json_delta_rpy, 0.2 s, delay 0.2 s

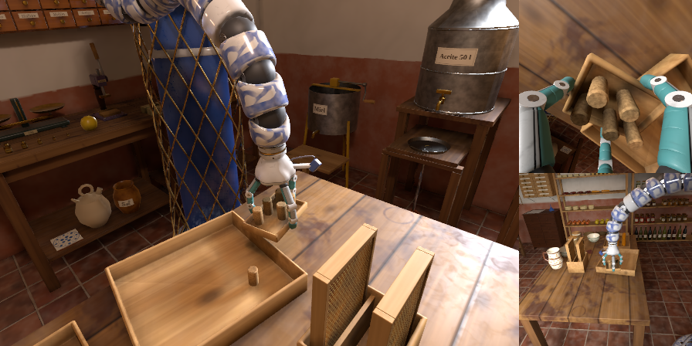R 680 324 112, -4 8 -100, 79 -61 -8, 106, tips 0 -57 147, 55 32 147, -55 31 147. Camera 1281 285 539, -88 -1 -48, 2 100 -5

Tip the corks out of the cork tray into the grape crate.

{"arm": {"position": {"x": 19.1, "y": -22.7, "z": 1.3}, "rotation": {"roll": 0.8, "pitch": 0.9, "yaw": -7.8}, "grip": 0.64}}
